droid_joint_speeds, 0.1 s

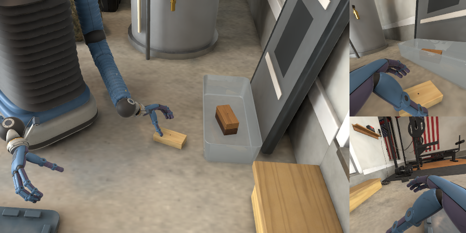R joints 25 41 -38 111 -43 -52 145, 719 -262 308, 77 39 -50, 55 -80 22, 116, tips 15 -27 139, 23 111 142, 6 111 142, -11 112 137. L joints 15 11 -17 93 -49 -91 149, 574 364 99, 51 37 -78, 43 -89 -14, 102, tips 15 17 141, 23 -100 142, 6 -100 142, -11 -101 137. Torso joints 62. Camera 1478 -483 1191, -54 54 -64, 67 74 5

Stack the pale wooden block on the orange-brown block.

[0.00, 0.00, 0.00, 0.00, 0.00, 0.00, 0.00, 0.00, 0.000, 0.000, 0.000, 0.000, 0.000, 0.000, 0.000, 0.000, 0.000, 0.000, 0.000, 0.000, 0.02, -0.01, 0.02, -0.04, 0.01, -0.03, -0.04, 0.12, 0.000, 0.000, 0.000, 0.000, 0.000, 0.000, 0.000, 0.000, 0.000, 0.000, 0.000, 0.000, 0.000]
